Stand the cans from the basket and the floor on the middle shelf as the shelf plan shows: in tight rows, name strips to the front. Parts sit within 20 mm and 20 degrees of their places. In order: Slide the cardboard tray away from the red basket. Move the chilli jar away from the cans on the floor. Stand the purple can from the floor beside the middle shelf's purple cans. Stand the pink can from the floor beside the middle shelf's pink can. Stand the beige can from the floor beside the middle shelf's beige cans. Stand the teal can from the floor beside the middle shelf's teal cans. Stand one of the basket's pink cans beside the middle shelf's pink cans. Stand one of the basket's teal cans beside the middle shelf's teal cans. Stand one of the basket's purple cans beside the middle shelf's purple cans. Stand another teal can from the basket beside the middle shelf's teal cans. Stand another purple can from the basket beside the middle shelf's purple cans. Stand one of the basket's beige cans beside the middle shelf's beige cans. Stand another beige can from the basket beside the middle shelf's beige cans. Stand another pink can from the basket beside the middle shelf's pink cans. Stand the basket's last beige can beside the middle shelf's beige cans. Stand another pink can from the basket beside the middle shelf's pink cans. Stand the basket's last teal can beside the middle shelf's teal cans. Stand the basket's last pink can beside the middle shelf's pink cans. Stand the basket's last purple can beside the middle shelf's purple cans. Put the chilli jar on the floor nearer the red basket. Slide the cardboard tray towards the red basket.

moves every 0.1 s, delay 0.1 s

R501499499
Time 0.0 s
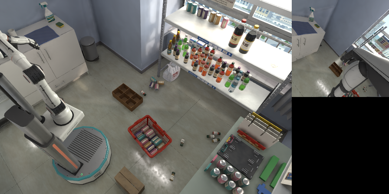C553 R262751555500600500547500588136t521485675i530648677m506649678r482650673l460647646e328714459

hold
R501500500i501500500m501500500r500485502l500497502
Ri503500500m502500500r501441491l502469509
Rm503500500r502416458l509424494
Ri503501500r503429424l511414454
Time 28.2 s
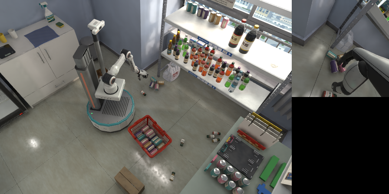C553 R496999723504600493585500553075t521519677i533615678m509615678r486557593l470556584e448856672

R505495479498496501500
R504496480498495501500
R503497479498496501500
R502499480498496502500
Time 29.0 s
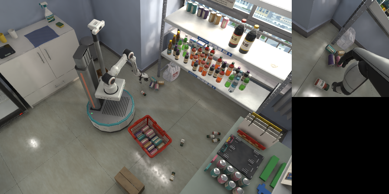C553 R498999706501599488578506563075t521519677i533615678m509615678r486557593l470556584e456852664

R500511487499497501500
R501514490499498501500
R502517492499499501500
R501521493500499501500
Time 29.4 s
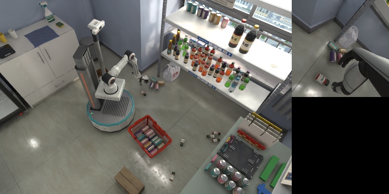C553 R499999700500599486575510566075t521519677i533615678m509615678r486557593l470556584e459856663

R501525496500499500500
R500529498500499500500
R500533499
R500536499
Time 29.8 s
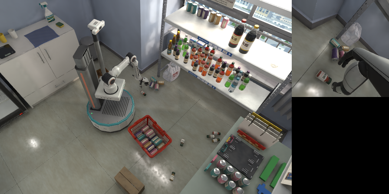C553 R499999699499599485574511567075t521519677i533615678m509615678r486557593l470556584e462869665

R500529499
R500520500
R500509500
hold
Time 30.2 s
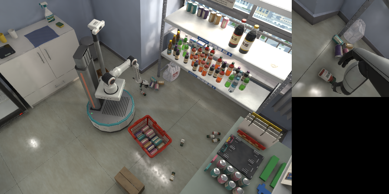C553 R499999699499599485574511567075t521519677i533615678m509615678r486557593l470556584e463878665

hold
hold
R499509499500501500500
R499520498500502500500
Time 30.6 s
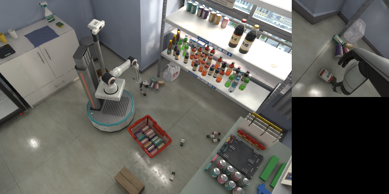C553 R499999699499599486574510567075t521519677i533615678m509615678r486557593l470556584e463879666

R498529497500502500500
R499530498500502499500
R498529498500502499500
R499524499501502499500
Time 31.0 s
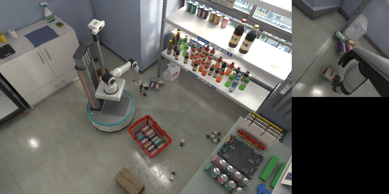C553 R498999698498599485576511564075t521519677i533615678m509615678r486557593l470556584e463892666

R499520499
R500516499
R500513500
R499511500t500505500i500497500m500498500
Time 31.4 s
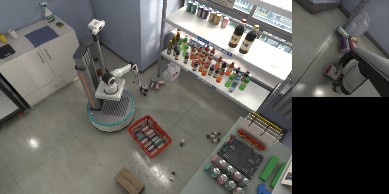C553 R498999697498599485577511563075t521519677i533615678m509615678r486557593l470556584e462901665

R499509500t500510500i500492500m500492500
R500508500t500513500i500488500m500488500
R500505500t500511500i500488500m500488500
Rt500510500i500487500m500488500
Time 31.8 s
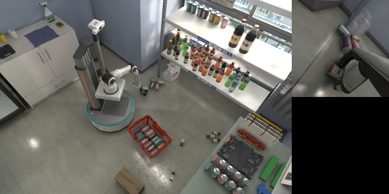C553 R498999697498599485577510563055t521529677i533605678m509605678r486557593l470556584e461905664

Rt500509500i500489500m500489500
Rt500501499i500499499m500500499
Rt501513496i499496498m500497498r499500497l500500498
Rt503528491i498489496m500490495r500500496l500500496
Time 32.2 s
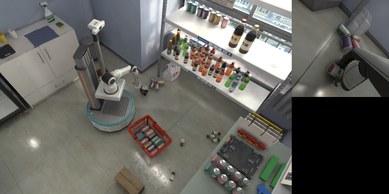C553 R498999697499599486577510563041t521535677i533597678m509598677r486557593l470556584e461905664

Rt504536488i498482495m499484494r500500496l501500496
Rt503532489r500500496l501501496
Rt503535488i498478494m499481493r500500496l501501496
Rr500501496
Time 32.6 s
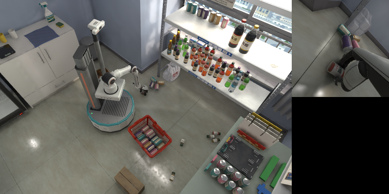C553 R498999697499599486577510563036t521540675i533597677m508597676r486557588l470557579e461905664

R500498500r500501496l500501497
R501493500m500482494r499501496l500501497
R501486500
R501481500r499501497l500501497
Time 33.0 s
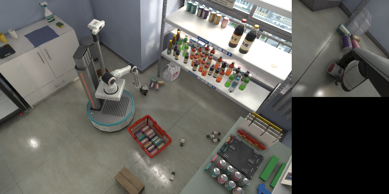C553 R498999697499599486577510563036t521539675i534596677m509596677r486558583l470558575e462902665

R500477500
R500469501t504535489i497481495m499483494r500502498l500501498
R500462501
R501457500t504533489r500502499
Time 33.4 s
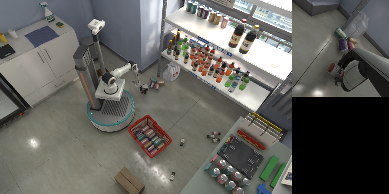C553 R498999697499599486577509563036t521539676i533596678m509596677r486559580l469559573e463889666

R500455500
R500455500t504531490i498482495m500485494r499502499
R500460500
R500471500t503530491i498483495m500485495
